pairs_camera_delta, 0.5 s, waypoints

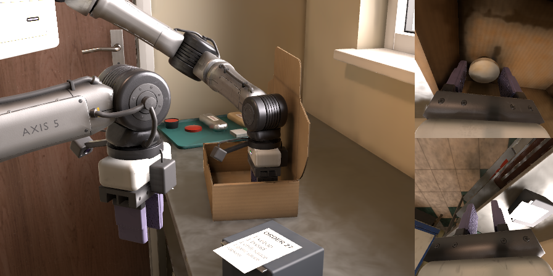R -87 114 634, 2 95 31, 40 -29 87, 30. L 120 112 1034, 2 95 31, -8 -31 95, 64. Base. Camera 466, -2 -95 -31

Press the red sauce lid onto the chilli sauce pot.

L: position x=-10 y=-75 z=-8 rotation rx=-0.1 ry=-2.3 rz=-0.9 grip=+6 | base forward=+0 left=+0 turn_left=+0.0
